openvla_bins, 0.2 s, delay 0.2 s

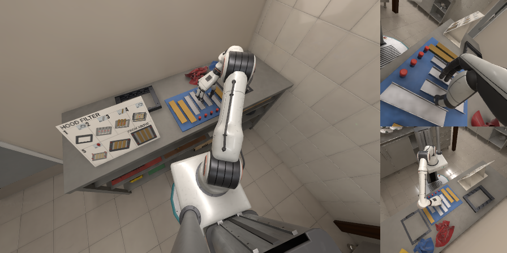R 119 -220 973, 0 49 87, -88 41 -23, 57, tips 22 20 177, 34 98 178, 9 99 178, -14 57 94, -30 56 84. Base. Camera 1640, 0 -50 -87

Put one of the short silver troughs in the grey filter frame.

128 128 128 128 128 128 49 128 134 128 128 127 128 128 127 128 128 128 128 128 128 128 128 128 128
